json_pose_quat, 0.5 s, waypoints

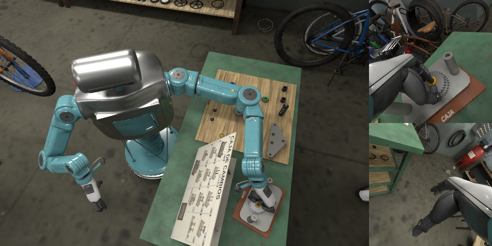R 425 -226 17, -10 0 -100, 100 0 -10, 96, tips 15 -12 123, 21 106 124, 4 106 125. L 659 421 55, 8 -17 -98, -80 -59 3, 15, tips 17 -25 107, 17 -69 108, 7 -43 71. Base. Camera 741 138 1026, -49 8 -87, 26 96 -6
{"right": {"position": [0.425, -0.226, 0.017], "rotation": [0.034, -0.706, -0.706, 0.034], "gripper": 0.096, "thumb": [0.015, -0.012, 0.123], "index": [0.021, 0.106, 0.124], "middle": [0.004, 0.106, 0.125]}, "left": {"position": [0.659, 0.421, 0.055], "rotation": [0.056, 0.890, -0.447, 0.074], "gripper": 0.015, "thumb": [0.017, -0.025, 0.107], "index": [0.017, -0.069, 0.108], "middle": [0.007, -0.043, 0.071]}, "base": [0.000, 0.000, 0.000]}

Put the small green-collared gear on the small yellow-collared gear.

{"right": {"rotation": [0.034, -0.706, -0.706, 0.033]}, "left": {"position": [0.659, 0.421, 0.083], "middle": [0.007, -0.044, 0.074]}}
